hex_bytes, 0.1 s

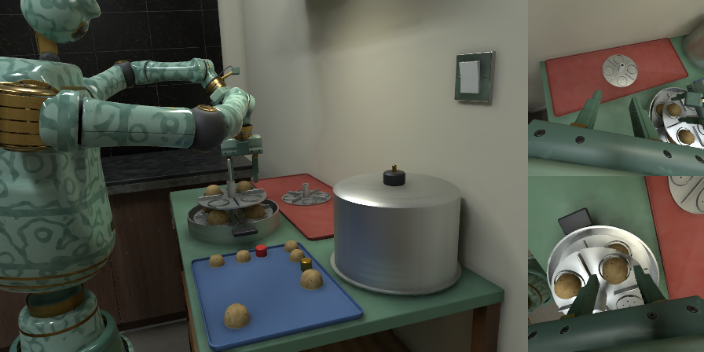R -74 279 1100, 0 100 0, 99 0 15, 55. L -72 132 1324, 63 76 -14, -22 0 -97, 44. Base. Camera 399, -2 24 97, 100 6 0

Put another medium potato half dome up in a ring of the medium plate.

74B88478A7FC80185180B8008008008008008009A8800800800
